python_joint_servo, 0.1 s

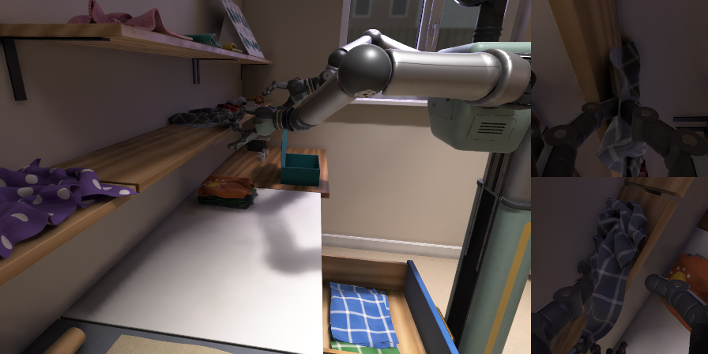R joints 124 44 -124 121 -42 -50 -58, 688 -192 1163, 94 1 -34, -29 -51 -81, 45, tips 0 -32 145, 23 102 129, 0 30 146, -23 100 131. L joints 95 25 -116 98 7 -62 -85, 766 21 1103, 98 -15 -12, 9 -21 97, 0, tips 0 9 145, 23 -77 145, 0 -5 147, -23 -83 144. Torso joints 744. Base. Camera 467 1028 1268, 17 -93 -32, -98 -19 2
right.servo_j([2.167, 0.769, -2.167, 2.111, -0.740, -0.874, -1.021])
right.gripper.move(0.045)
right.move_thumb(0.000, -0.032, 0.145)
right.move_index(0.023, 0.102, 0.129)
right.move_middle(0.000, 0.030, 0.146)
right.move_ring(-0.023, 0.100, 0.131)
left.servo_j([1.657, 0.441, -2.029, 1.703, 0.123, -1.078, -1.488])
left.gripper.move(0.000)
left.move_thumb(0.000, 0.009, 0.145)
left.move_index(0.023, -0.077, 0.145)
left.move_middle(0.000, -0.005, 0.147)
left.move_ring(-0.023, -0.083, 0.144)
torso.move(0.744)
base.move(0.000, 0.000, 0.000)

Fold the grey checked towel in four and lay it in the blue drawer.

right.gripper.move(0.044)
right.move_ring(-0.023, 0.104, 0.128)
left.servo_j([1.628, 0.500, -1.837, 1.710, -0.209, -1.018, -1.479])
left.move_thumb(0.000, -0.024, 0.123)
left.move_middle(0.000, 0.042, 0.107)
left.move_ring(-0.023, -0.088, 0.140)
